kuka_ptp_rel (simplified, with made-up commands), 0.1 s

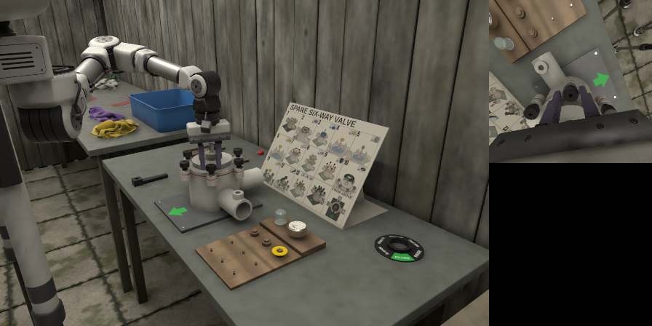R joints -52 107 92 130 78 78 -142, 597 -87 930, 0 0 -100, -91 41 0, 34. Torso joints 636. Base. Camera 50 -892 1310, 60 72 -37, 76 -65 -3

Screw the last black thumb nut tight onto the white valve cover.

PTP_REL {A1 0.03, A2 0.00, A3 0.15, A4 0.05, A5 0.11, A6 -0.15, A7 -6.47}
GRIP(15.6)
SET_torso({t1 0.8})
